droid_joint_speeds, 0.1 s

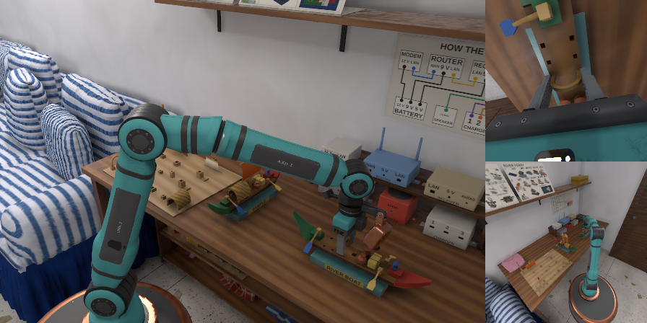R joints 49 14 94 0 71 38, 532 -552 856, 0 -1 -100, 100 5 0, 49. Base. Camera -299 -938 1609, 63 61 -48, 69 -73 -1

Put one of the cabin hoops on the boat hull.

[0.02, -0.01, 0.03, 0.06, -0.06, -0.04, 0.46, 0.000, 0.000, 0.00]
